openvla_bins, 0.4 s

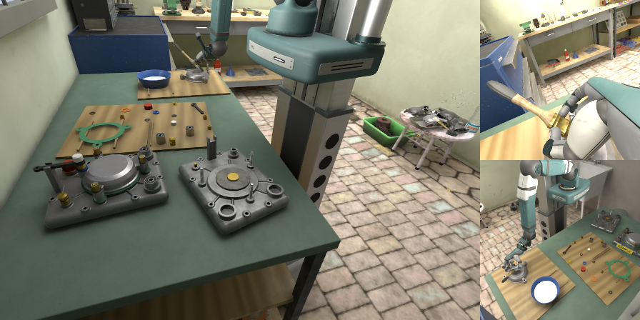R -233 -478 1269, -82 30 48, 31 -46 83, 11, tips 18 28 107, 17 63 109, 6 45 62. Base. Camera 1251, 6 -81 -59

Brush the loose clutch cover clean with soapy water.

111 132 121 128 122 123 0 128 128 128 128 128 128 128 128 128 128 128 128
